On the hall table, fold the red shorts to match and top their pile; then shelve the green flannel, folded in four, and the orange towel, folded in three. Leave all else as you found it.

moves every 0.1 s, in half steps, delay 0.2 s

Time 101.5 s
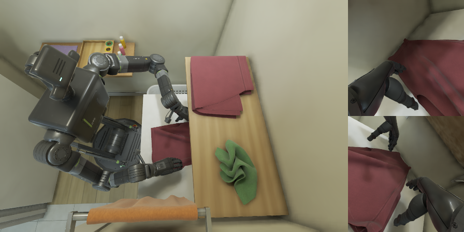C567 R503727274527596495588477542096t515490624i521603625m504603626r487604622l473599605e414738256 L526731337500600495404501526096t515509624i521397625m504397626r487396622l472398603e479699420

R536498519505498510500e542478502 L495502492498502498500
R534500523505498512500e542476498 L495502490498502498500
R534502521505498512500e539472488 L495504490
R536506521505498512500e537472493 L495504490
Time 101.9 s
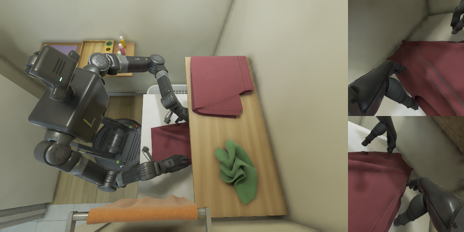C567 R511727278520598499589482542096t515490624i521603625m504603626r487604622l473599605e423734255 L525732335500600493404502528096t515509624i521397625m504397626r487396622l472398603e479700420

R534514519505498512500e534474495 L495508488
R534518521505500512500e532474495 L495508490
R534522519505500512500e530476499 L495510490
R532524519505500512500e528476499 L495510490
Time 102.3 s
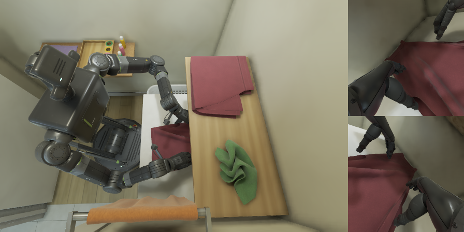C567 R518729283511599502590489543096t515490624i521603625m504603626r487604622l473599605e431728253 L524733333500600493404502529096t515509624i521397625m504397626r487396622l472398603e479701419

R528524518505500510500e524478496 L495510490
R523520514505500510500e522480498 L495508492
R517516510e516486501 L495506494
R513510507502498504500e512488499 L498502496
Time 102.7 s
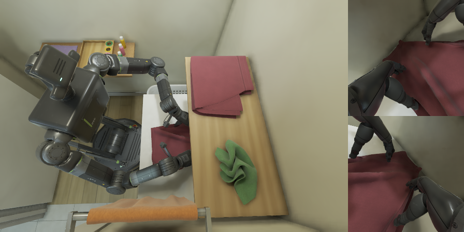C567 R525735287502600506590496543096t515490624i521603625m504603626r487604622l473599605e437722253 L524736331500600493404502529096t515509624i521397625m504397626r487396622l472398603e479702417

R504504504e506492497 L498500498
hold
hold
hold
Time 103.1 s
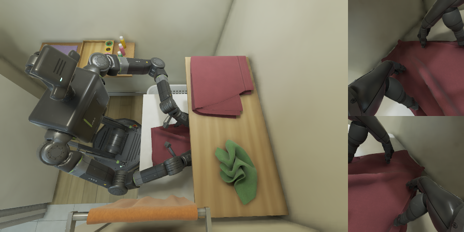C567 R528737288499600507590498543096t515490624i521603625m504603626r487604622l473599605e439721252 L524737330500600493404502529096t515509624i521397625m504397626r487396622l472398603e479703417

hold
hold
hold
R498498498
R498498496
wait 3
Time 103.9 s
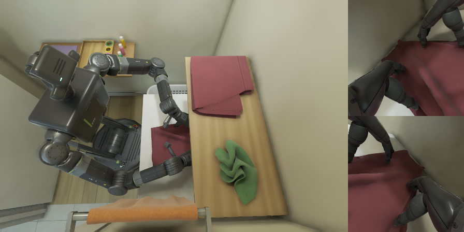C567 R527737288499600507590498543096t515490624i521603625m504603626r487604622l473599605e439721252 L524737330500600493404502529096t515509624i521397625m504397626r487396622l472398603e479703417

R500498502502506502500 L498500498498494500500
R500500502504512502500 L498500498496490500500
R498502502504514502500 L498502498496486500500
R498502500504514500500 L498502498496486500500
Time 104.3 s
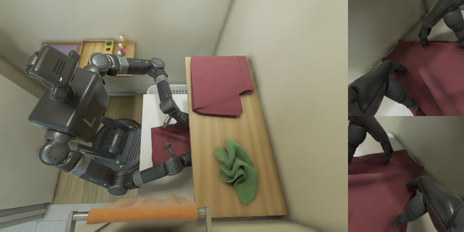C567 R528737288499600508591498541096t515490624i521603625m504603626r487604622l473599605e439721252 L524737330500600492404503526096t515509624i521397625m504397626r487396622l472398603e479703417

R498500500502514500500 L498502498496486500500
R498500502504514502500e497500494 L498502498498486500500
R498500502504514502500 L500500498498486500500
R500500500504514502500e499496488 L500502498496488500500
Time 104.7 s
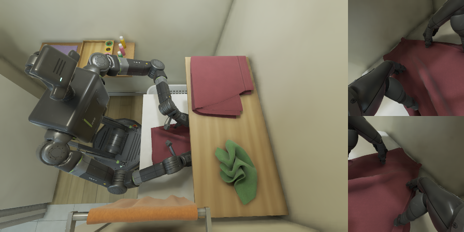C567 R528738289499599511595497531096t515490624i521603625m504603626r487604622l473599605e438722253 L523738330501599489401503516096t515509624i521397625m504397626r487396622l472398603e478705415

L498500498498492500500
R498498500
hold
hold
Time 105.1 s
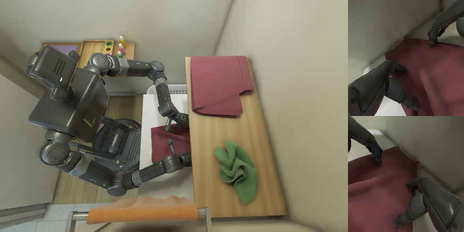C567 R528739289499599513597498525096t515490624i521603625m504603626r487604622l473599605e437722252 L523739329501599488401503510096t515509624i521397625m504397626r487396622l472398603e478706414

hold
R498500500 L500500500
R498504500 L500504500
R498506502 L498506500
R498508502 L498506498
R498506502 L498506498
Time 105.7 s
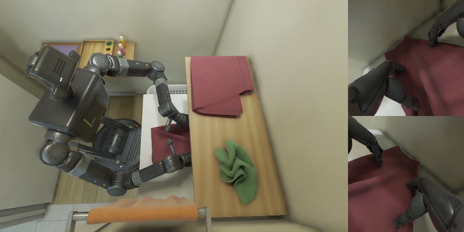C567 R528739289499599513597498525096t515490624i521603625m504603626r487604622l473599605e437722252 L524739329501599488401503510096t515509624i521397625m504397626r487396622l472398603e478706414

R498508500 L498508498
R498508502 L498508500
R498508502 L498506500
R498506502 L498506498
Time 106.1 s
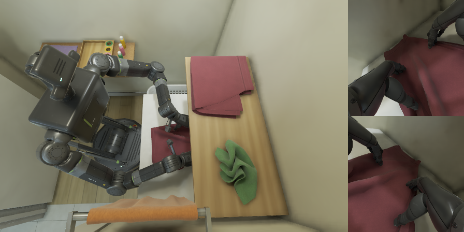C567 R528741289499599513597498525096t515490624i521603625m504603626r487604622l473599605e437723252 L524741329501599488401503510096t515509624i521397625m504397626r487396622l472398603e478707413

R498508500 L498508498
R498510500t501505501i500499500r500495500l499500500 L498508498t500497501i500501501r500504500l500502501
Rt501510502i500497501m500498500r500494500l500499501 L498508498t500490502i499505501m500502500r500506500l501504502
R498510500500500500500t501518503i500493502m500496500 Lt501482503i499509502m500504500
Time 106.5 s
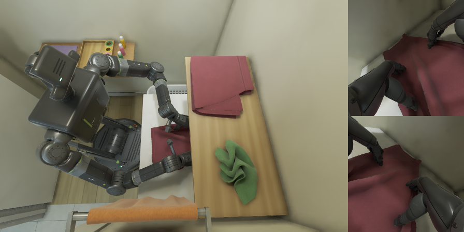C567 R528742289499599513597497525096t514490623i521603625m504603625r487604622l473599605e436723252 L524742329502599488401503510096t515510624i521397625m504397626r487396622l472398603e477708413

Rt501528503i499488503m500492501r500497500 Lt501472503i499512502m500507500
Rt501530502i499487503m500492501 L500508500t501473502i500509501l500501501
Rt501527501m500493501 Lt500478501i500505500m500506501r500502500l500501501
R500512500i500494500r500499500l500499501 L502512502500500498500t500483499i500502499m500504500r500503500l500502501
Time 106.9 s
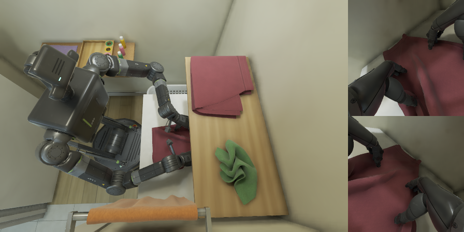C567 R527742289500599513597497525087t515497625i521596627m504601625r487598622l473598606e436723252 L523742329501599487401503510081t515500626i520409628m504399625r487402622l472402605e477708413

R500512500500502498500t500515499i500496500m500496500r500498500l500498501 L502510502i500500499m500504500
R500510500t500513498i500496499m500496500r500497500l500497501 Lt500489499i500499499l500501501
Rt500511498i500497499m500495500r500496500l500498501 Lt500490498i500500498m500504500r500503500l500503501
Rt500514496i500492498m500490499r500494500l500497501 L500508502t500491498i500500498m500505500r500504500
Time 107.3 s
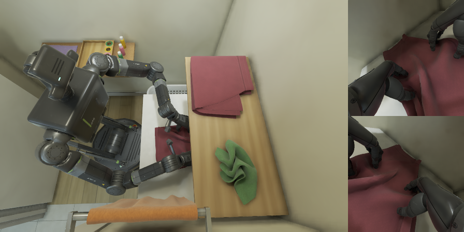C567 R527742289500599513597497524059t516516627i520586628m504595626r487597622l473597606e436723252 L523742329501599487401503510057t516484627i520418629m504405625r487404622l472403606e477708413

R500508500502500498500t500510496i500491497m500487498r500490500l499493502 L500508502502498498500t500486496i500510496m500514499r500505500l500502501
Rt500505498i500494498m500489499 Lt500491497i500508497m500512499l499500500
Rt499492501i501502499m500496500r500496500l500496501 L498506500500500498500t499503499i501501498m500507499r500503500l499500500
Rt499484502i501505500m500498501r500497500l500498500 Lt499514501i501494500m500504501r500507500l500506501
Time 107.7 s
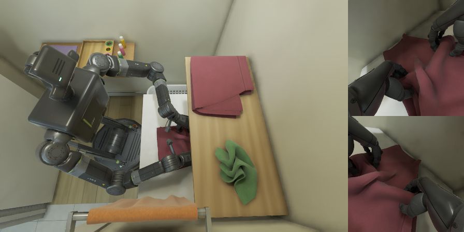C567 R528742289500599513597496524038t516529623i520578626m504587625r487590622l473591608e436724252 L524742329502599487401503510045t516475625i520421627m504410625r487408622l473409609e477708413

Rt499481502i501507500m500500501r500498500 Lt499518501i501492500m500501501r500506500l500505501
R496504498500500500500t499484501i500502500m500497501r500496500l500497500 Li500497500m500504501r500508500l500504500
R496506496t499487500 Lt499511501m500505500l500502500
R496508496t499497500m500499500r500495500l500496500 L496508500500500500500t499502501i500503500m500506500r500504500l500504500
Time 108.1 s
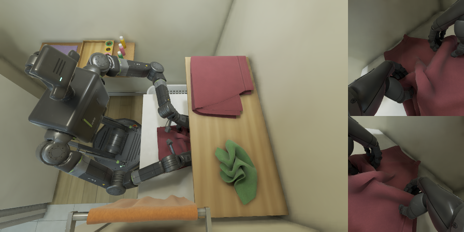C567 R528742290501599514597495524048t516519624i521582625m504583625r487584622l472586609e436724252 L524742329503599487401505510050t516482624i521419625m504416626r488416622l473414609e477708413

Rt499507500i500497500m500499499r500495500l500495500 Lt500496500i500502500m500501499r500505500l500506500
R496510498t500517498i500493499m500497499 L494510501502500498500t500486498i500506499m500502499l500506500
R498510498500500498500t501525495i500488499m500494499 Lt501477496i500511499m500505499
Rt501525494i500488498m500492499r500497500l500498500 L498508500t501474494i500513498m500508499r500503500l500503500
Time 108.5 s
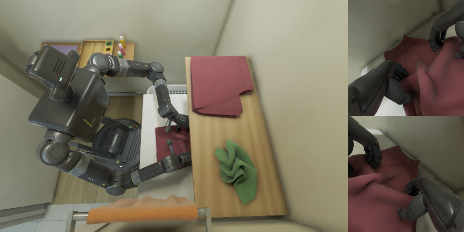C567 R528742290501599514597495524051t516515624i521581625m504582625r488579622l472581609e435724252 L524742329503599486401505510051t515486624i521421625m504419626r488421622l473418609e477708414

Rt501519495i500490499m500491499r500496500l500496500 Lt501479495i500511498m500509499r500504500l500504500
Rt501511497i500492498m500490499r500494500l500494500 L496506500t501486496i499510498m500510499r500506500l500506500
R494506499i500493499m500491499r500494500l500493500 L494508501m500510499r500506500l500506500
R494508499t500506499i499493499m500492500r500494500 L494508501t501493498i500508499m500509499r500506500l500506500
